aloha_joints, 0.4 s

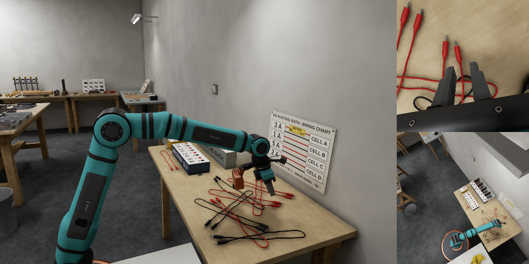R joints 19 15 90 -5 54 -166, 833 -283 87, 31 -18 -93, -51 -86 0, 22. Camera 76 -890 619, 51 81 -28, 85 -53 1
[0.333, 0.264, 1.576, -0.083, 0.938, -2.905, 0.20]

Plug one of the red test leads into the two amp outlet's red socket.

[0.335, 0.272, 1.583, -0.085, 0.918, -2.906, 0.20]
